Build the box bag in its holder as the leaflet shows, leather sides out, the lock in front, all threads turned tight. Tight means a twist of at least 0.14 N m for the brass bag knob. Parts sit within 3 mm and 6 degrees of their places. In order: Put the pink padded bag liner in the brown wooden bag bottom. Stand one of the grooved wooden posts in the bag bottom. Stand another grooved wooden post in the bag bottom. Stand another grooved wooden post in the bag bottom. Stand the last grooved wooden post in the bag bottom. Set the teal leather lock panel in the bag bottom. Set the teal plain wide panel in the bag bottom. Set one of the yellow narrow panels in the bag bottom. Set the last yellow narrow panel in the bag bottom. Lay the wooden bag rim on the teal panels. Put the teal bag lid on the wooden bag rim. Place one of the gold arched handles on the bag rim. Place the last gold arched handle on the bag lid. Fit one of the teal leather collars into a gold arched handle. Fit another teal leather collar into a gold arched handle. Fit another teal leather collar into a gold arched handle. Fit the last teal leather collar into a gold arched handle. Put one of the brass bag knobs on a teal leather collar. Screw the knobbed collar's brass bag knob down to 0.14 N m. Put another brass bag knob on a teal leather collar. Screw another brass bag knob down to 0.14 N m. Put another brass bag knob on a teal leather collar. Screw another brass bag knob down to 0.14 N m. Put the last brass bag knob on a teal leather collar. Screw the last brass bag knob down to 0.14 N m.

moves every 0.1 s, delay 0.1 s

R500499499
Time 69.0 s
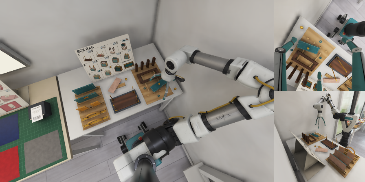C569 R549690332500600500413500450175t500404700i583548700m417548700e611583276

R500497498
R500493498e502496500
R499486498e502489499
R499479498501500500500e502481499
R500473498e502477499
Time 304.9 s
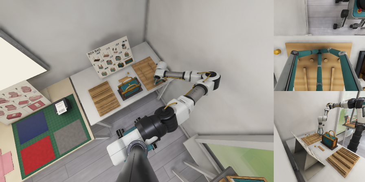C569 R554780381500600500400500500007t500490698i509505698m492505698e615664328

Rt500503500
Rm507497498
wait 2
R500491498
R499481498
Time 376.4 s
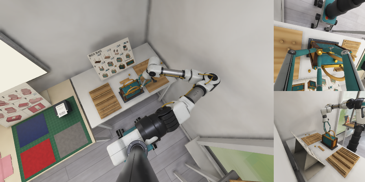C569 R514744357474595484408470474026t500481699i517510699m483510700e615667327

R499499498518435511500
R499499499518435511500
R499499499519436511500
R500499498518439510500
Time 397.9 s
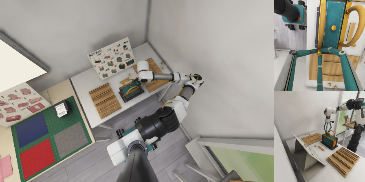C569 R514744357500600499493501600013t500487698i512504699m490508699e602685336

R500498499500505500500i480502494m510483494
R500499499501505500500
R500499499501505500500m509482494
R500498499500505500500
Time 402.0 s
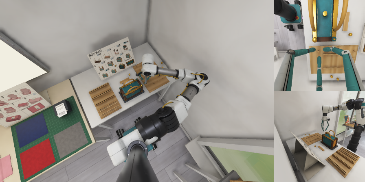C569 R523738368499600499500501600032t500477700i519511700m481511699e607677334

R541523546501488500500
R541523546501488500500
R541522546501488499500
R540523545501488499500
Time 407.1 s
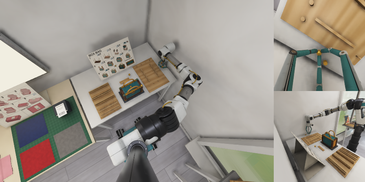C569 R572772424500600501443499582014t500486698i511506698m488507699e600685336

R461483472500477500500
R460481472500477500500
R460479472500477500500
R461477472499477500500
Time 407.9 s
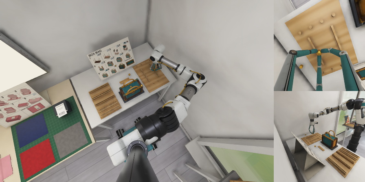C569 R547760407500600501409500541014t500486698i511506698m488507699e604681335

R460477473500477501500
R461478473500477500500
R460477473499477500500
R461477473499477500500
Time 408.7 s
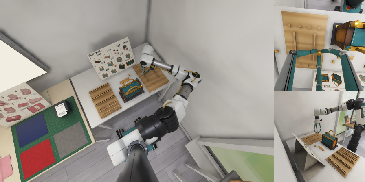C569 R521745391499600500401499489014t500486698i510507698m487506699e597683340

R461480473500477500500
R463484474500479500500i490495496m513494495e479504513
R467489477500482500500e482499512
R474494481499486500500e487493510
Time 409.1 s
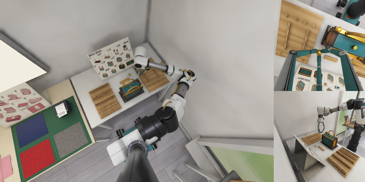C569 R508739382500600500407500463014t500486698i510507698m487506699e590686344

R483496488499491500500e494492506
hold
R498499497
hold
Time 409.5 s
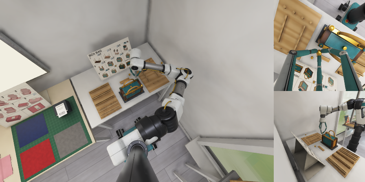C569 R501738378500600499413500451014t500486698i511507698m488507699e586684347

hold
R505499493
R509499488
R510501486
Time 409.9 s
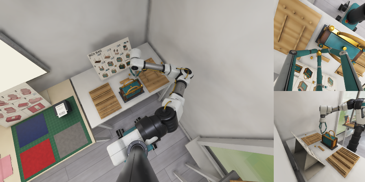C569 R502738377500600499413499451014t500486698i511507698m488507699e586684347

R508504488
hold
R502502496
hold
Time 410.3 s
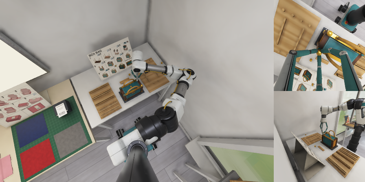C569 R505740374500600499413499451014t500486698i511507698m488507699e590683345

Rt500506499i489495496
hold
hold
R499499499
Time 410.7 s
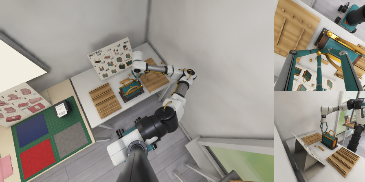C569 R505740373500600499413499451014t500486699i511506698m488507699e590683345

R499500499
R499502499
R499504498
R499505498
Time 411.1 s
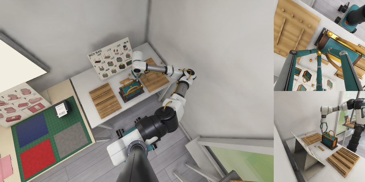C569 R505740374500600499413499451014t500486699i511506698m488507699e590683345

R499506498
R499506498
R499505499
Rm513493494
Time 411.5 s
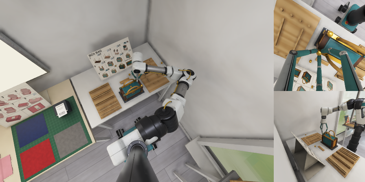C569 R505743373500600499413499451014t500486699i510506698m487507699e590684345

R500498498
R500498499
hold
hold
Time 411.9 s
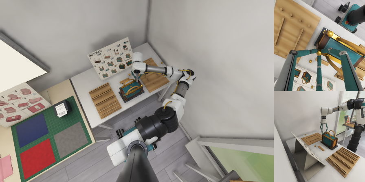C569 R505743373500600499413499451014t500486699i511506698m488507698e590684345

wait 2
R501499500498500505500i491496497m511494496
R502499501495500510500t500502500i496498499m505497499
R503499501493500514500t500499500i500501500m499500500
R504499502492500515500t500499500i501501500m499500500
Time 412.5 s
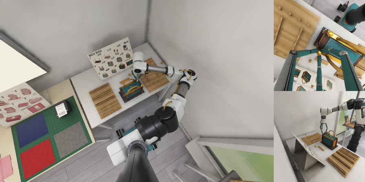C569 R505743374496600497413495451015t500486699i511507699m487507698e593683344

R503499502491500515500t500498500m499501500
R503499502492497515500t500498500i501501500m499501500
R502499501499480514500
R501499500507460512500i500500499m500500499
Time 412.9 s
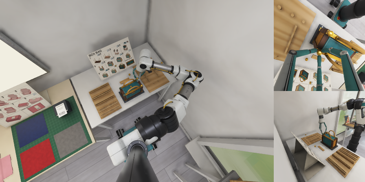C569 R505743374479597487416475452020t500483699i513508699m486508699e600679339

R500498499514445511500
R499499498517439510500
R499499498518438510500
R500499498518438510500
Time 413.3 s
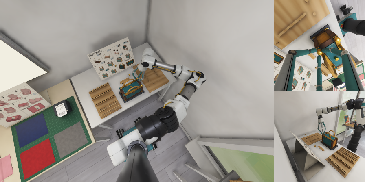C569 R505743374473595485455474415020t500483699i514509698m486508698e602678338

R500498499518438510500
R499499499518437510500i501500501m499500501
R499499499518437510500t500499500i502501501m499501501
R499499498518437510500
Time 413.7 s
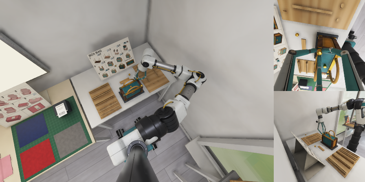C569 R505743374473595485526492404021t500483699i514509698m485508698e602678337

R500499499517438510500
R499498498516445509500t500499500i501500500m499500500e503492500
R499498498511463506500
R499498498506481503500m499501501
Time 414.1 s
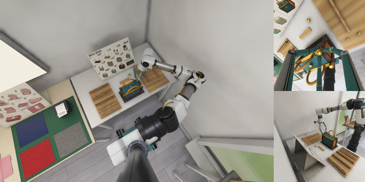C569 R504743374473595484582514444023t500481699i515509699m485509699e602678338

Ri501501501m499501501
hold
hold
R500499498t500501501i498498500m502499500
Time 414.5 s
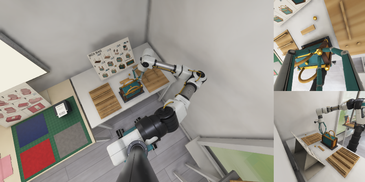C569 R504743374473595485589519459026t500481699i517510700m483510700e603677338

Rt500504501i495497500m504497500
Rt500505500i495497500m504497500
R500498498499504500500t500506500i499500500m504497500
R500498498494521497500t500503499i496498498m502499499
R500499498489541493500t500505498i491495497m506497498
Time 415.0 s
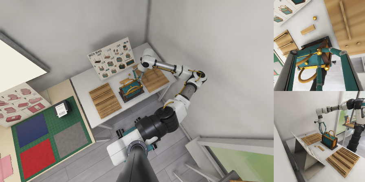C569 R504743374473595485589519458018t500485700i515508700m487507700e603677338

R500499499484556490500e501496500
R500499499482563489500i493497498m504496498
R500498499482565490500
R500499499482566489500
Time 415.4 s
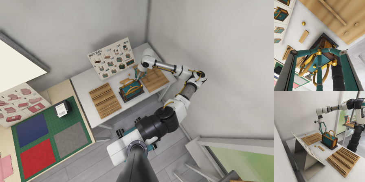C569 R505743374473595485556502417016t500486699i513507700m488508699e603676338

R500499498482565489500
R500499498481565489500
R500499498481565489500i495497498m505494497
R500499498481566489500
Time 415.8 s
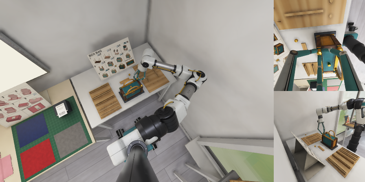C569 R505743374474595485483480403016t500486699i512507700m488508699e603677338

R500499498482566489500
R499499498482565489500t500505498i494496498m506493497
R499499498482565490500t500506498m507492497
R499499499481565490500i493495497m508492497
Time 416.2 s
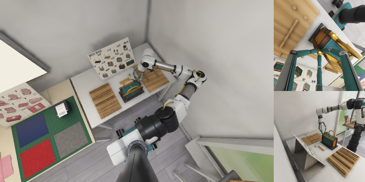C569 R505743374474595485421470447016t500486699i512507699m487508699e603677338

R500499499481566490500
R500499498481566489500t500504499i496497498m505494498e502497500
R500500498481565489500m504495498
R500500498481565489500t500505499i494497498m505494498
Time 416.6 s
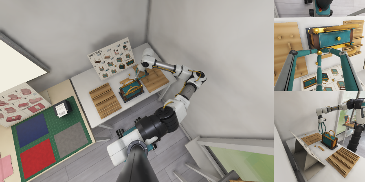C569 R505743374473595484405477522015t500486699i512507700m488507699e603677338

R500500498482565489500t500506499i493496498m506493498
R500499498482566489500t500506498i492496497m507492497
R499499498482566489500m506493498
R499499498481566490500i491496497
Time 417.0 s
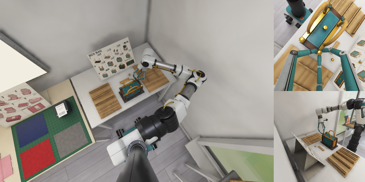C569 R505743374474595484446499584015t500487699i513507700m488507699e603677338

R499499498481565490500
R500499498482565490500
R499499498482565489500
R499499498482565489500
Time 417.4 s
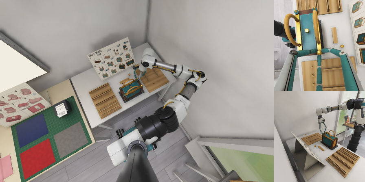C569 R505743374473595484518521596015t500486699i512507699m488507699e603677338

R499499499482566490500t500505499i495498499m504496499e502496499
R500499499482566490500t500504499i494498498m505497498
R500499499482566490500
R500499499482562490500m506498498
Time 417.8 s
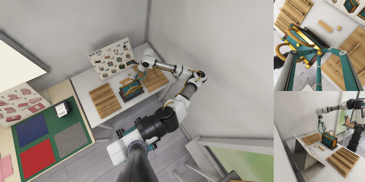C569 R505743374473595485580531551015t500486699i513507699m487505699e603676338

R500499499487544492500
R500499499493524496500
hold
Rt500505498i493498498m507497497
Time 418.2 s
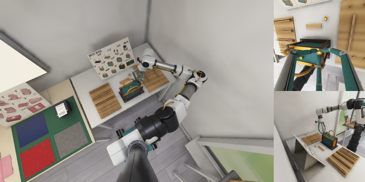C569 R505743374473595485596527495015t500486699i513506699m487505699e603676338

Rt500506498i492497498m508497497
hold
R500500498500498500500t500503499i496499499m504498499
R500500498501496500500t500499500i500500501m499500500
R500500499502493501500i501501500
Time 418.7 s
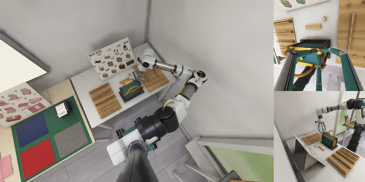C569 R505743374473595485596527494016t500486699i513506699m487505699e603676338

R499499499503491501500t500499500i501501500m499501500
R499499499506480503500t500498500i502501499m498502500
R499499498511462506500t500498500i502501500m498502500
R499499498515446509500t500498500
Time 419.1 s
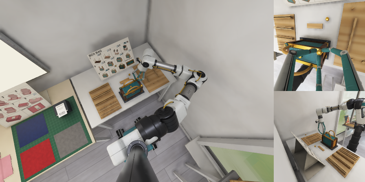C569 R505743374473595485595529510021t500483699i515508699m485506699e603677338

R500498498518437510500i501501500m498502500
R500498499519434511500t500499500i501501500m499502500
R499498499519432511500
R499499499519432511500t500499500m500501500
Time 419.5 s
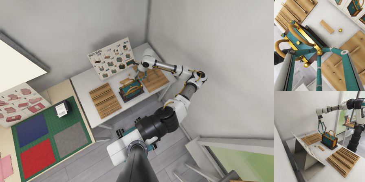C569 R505743374473595485561529574025t500481699i517509699m483509699e603677338

R499499499519432511500e500497501
R499499499519432511500
R500498499519432511500
R500499498519432511500i500501500
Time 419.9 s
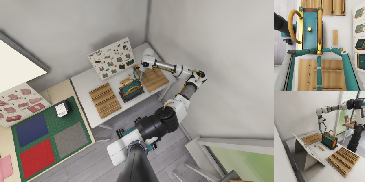C569 R505743374473595484486513598026t500481699i517509699m483509699e603676338

R500499498519432511500
R499499498519432511500
R499498498519432511500
R499498499519433511500
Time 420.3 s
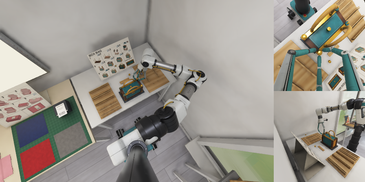C569 R505743374473595484421488560026t500480699i517510699m483509699e603677338

R499499499519433511500
R499499499520432511500
R500499498520432511500
R500498498520432511500
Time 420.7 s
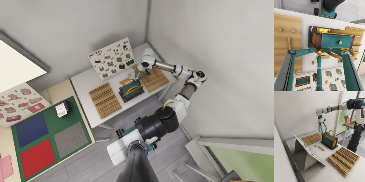C569 R505743374474595484406471484026t500480699i517510699m483509699e602677338

R500498498519432511500
R499499499519432511500
R499499499519432511500e502496500
R499499499519433511500
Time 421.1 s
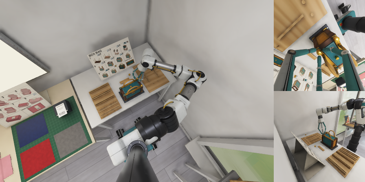C569 R505743374474595484450473418026t500480699i517510699m483509699e602677338

R500498499520433511500
R500499498519432511500
R500499498519432511500
R500499498519432511500
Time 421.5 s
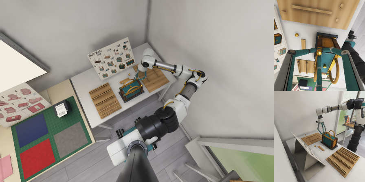C569 R505743374473595485526492404026t500480699i517510699m483509699e603676338

R499499499519432511500
R499498499516444510500
R499498499510465506500
R500499498505484503500
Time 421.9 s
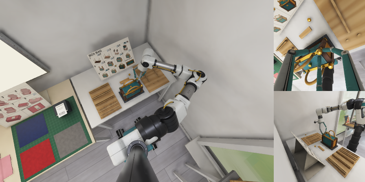C569 R505743374473595484583515446026t500480699i517510699m483509699e603676338

R500499498
hold
hold
Rt500502500i498499500m502499500
Rt500504500i497498500m504498500
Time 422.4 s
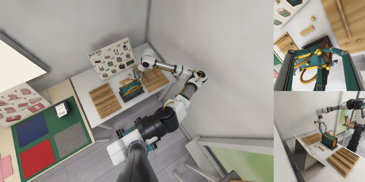C569 R505743374473595485587517453026t500481699i517510699m483509699e603676338

Ri497498500
Rt500504500i497498500m504498500
Rt500504500i496498500m504498500
Rt500501499i498498499m502499499
Rt500505498i493495497m507496497
Rt500506498i492495497m508495497
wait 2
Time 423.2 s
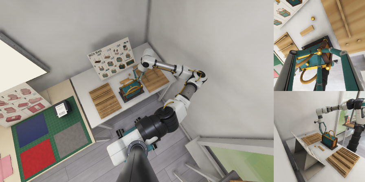C569 R505743374473595485587517453016t500485699i513508699m488507699e603676338

R499498499499504499500
R499498499494521497500t500505499i494496498m506497498
R499499499489541493500t500503499i496497498m504497498
R500499498485556491500
R500499498483562490500m504495498
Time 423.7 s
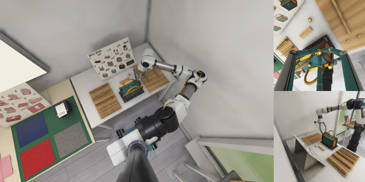C569 R505743374473595485576512436016t500486699i513507699m489508699e603676338

R500498499482564490500i495499499
R500498499482564490500e501497500
R499499499481565489500
R500499499481565489500m503494498
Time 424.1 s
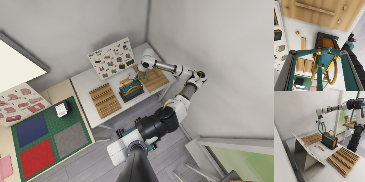C569 R505743374473595485515489402016t500485699i512507699m489508699e603677338

R500499499481565489500
R500499499482564489500
R500500499482564489500t500504499i496497499m505493498
R500500498482565489500i495497498m506492497
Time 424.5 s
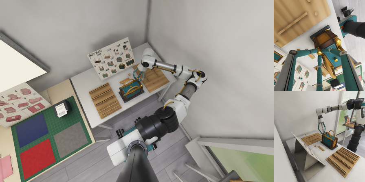C569 R505743374473595485444472422016t500485699i512508699m488508699e603676338

R500500498482565490500t500505499i494496498m506491497
R500500498482565490500
R500500498481564490500e502497500
R500499498481564489500m507493497
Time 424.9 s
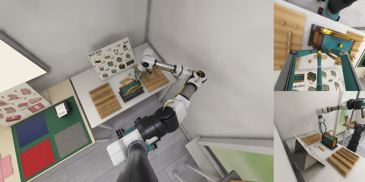C569 R505743374473595485405471488016t500486699i512508699m488507699e603677338

R500499498481565489500
R499499498482565489500i493495497m508496498
R499499498482565490500t500503499i494496497m507498498
R499499498482564490500t500502499i494497497m506498498
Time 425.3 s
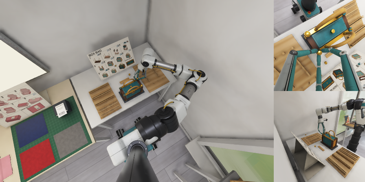C569 R505742374474595484421488560015t500486699i513507699m487505699e603676338

R499499498482564490500t500503499i492498497m506497498
R499499498482565490500t500504499m506496498
R499499498482565489500t500502499i494500498m504497499
R499499498482565490500t500503499i493500498
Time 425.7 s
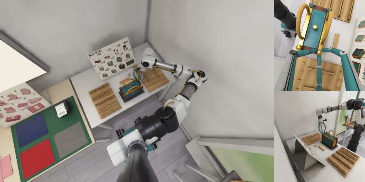C569 R505742374473595484483511598015t500486699i513506699m488506698e603676338

R499499499481565490500i493500499
R499499499482565490500e502496499
R500499499482565489500i494497498m506496498
R500499499482564489500t500504499i493496498m507496498
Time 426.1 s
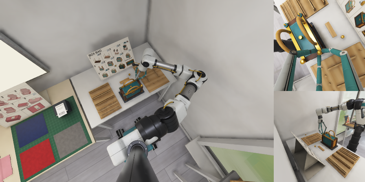C569 R505742374473595484555529579016t500486699i512508699m488506699e603676338

R500499498482564490500t500503499i496498498m505497498
R499499498483561490500i496499499
R499499498487544493500
R499500499493524496500i495500499
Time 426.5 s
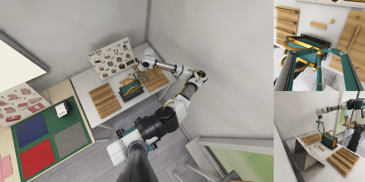C569 R505742374473595485594530515015t500485699i513507698m488506699e603676338

Ri493500499m505496498
hold
R500499498t500504499m506495498
Ri493499498m507495497
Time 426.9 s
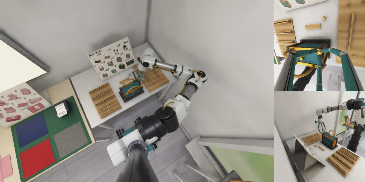C569 R505742374473595485596527493015t500486699i512507699m488507699e603676338

R500499498500499500500t500502500i496499499m504497499
R500499498501496500500t500499500i500500501m500501500
R500499498502493501500i501501500m499501500
R499500498503491501500t500499500i501501500m498501500
